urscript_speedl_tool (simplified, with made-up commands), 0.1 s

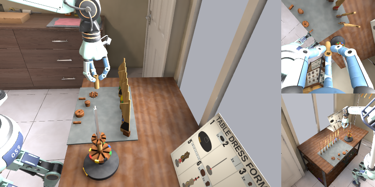R -149 370 578, 0 100 1, 55 0 -84, 15, tips 0 -15 146, 13 7 146, -14 9 146. Base. Camera 717, 4 61 79, 100 -7 0

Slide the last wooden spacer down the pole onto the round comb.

speedl(in_tool([-0.084, 0.210, -0.096, 0.02, -0.04, 0.19]), a=5)
rq_move(254)
set_thumb([0.000, 0.000, 0.000])
set_index([0.000, 0.000, 0.000])
set_middle([0.000, 0.000, 0.000])
set_base([0.000, 0.000, 0.00])
